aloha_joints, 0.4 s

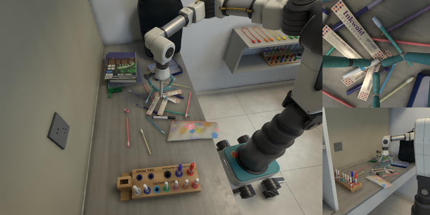R joints 67 67 -74 99 -107 81 -46, 507 -356 24, 7 -6 -100, -20 -98 5, 25, tips 0 -18 167, 16 9 167, -16 9 167. Torso joints 309. Base. Camera 621 250 697, -12 -60 -79, -97 23 -3
[1.167, 1.174, -1.288, 1.733, -1.868, 1.420, -0.809, 0.14, 0.000, -0.018, 0.167, 0.016, 0.009, 0.167, -0.016, 0.009, 0.167, 0.309, 0.000, 0.000, 0.000]

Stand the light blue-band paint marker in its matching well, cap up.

[1.125, 1.166, -1.308, 1.742, -1.947, 1.362, -0.749, 0.14, 0.000, -0.018, 0.167, 0.016, 0.009, 0.167, -0.016, 0.009, 0.167, 0.309, 0.000, 0.000, 0.000]
